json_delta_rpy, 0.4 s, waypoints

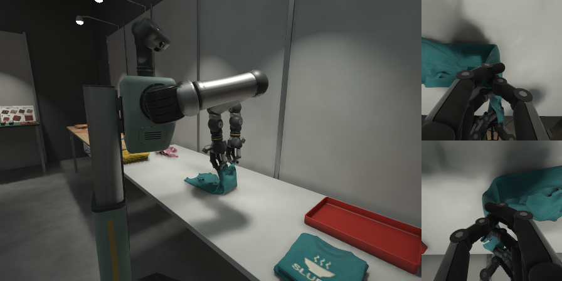R 418 29 162, 14 1 -99, -28 96 -3, 0, tips 0 -2 144, 23 -2 144, 0 16 148, -23 -2 145. L 531 73 161, -6 -5 -100, 27 -96 3, 0, tips 0 -1 143, 23 10 141, 0 -14 148, -23 8 142. Base. Camera -76 -869 533, 43 88 -22, 90 -44 1

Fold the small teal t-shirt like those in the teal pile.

{"right": {"position": {"x": -16.1, "y": 47.2, "z": -5.5}, "rotation": {"roll": -0.3, "pitch": 0.0, "yaw": -0.1}, "thumb": {"thumb_x": 0.0, "thumb_y": 6.7, "thumb_z": -3.4}, "index": {"index_x": 0.0, "index_y": 0.5, "index_z": 0.6}, "middle": {"middle_x": 0.0, "middle_y": -10.6, "middle_z": -3.3}, "ring": {"ring_x": 0.0, "ring_y": -0.5, "ring_z": -0.6}}, "left": {"position": {"x": -16.0, "y": 48.2, "z": -5.0}, "rotation": {"roll": -0.5, "pitch": 0.0, "yaw": 0.0}, "thumb": {"thumb_x": 0.0, "thumb_y": -16.8, "thumb_z": -11.1}, "index": {"index_x": 0.0, "index_y": 0.7, "index_z": -0.7}, "middle": {"middle_x": 0.0, "middle_y": 19.8, "middle_z": -7.5}, "ring": {"ring_x": 0.0, "ring_y": 0.7, "ring_z": -0.4}}, "base": {"forward": 0.0, "left": 0.1, "turn_left": 0.0}}
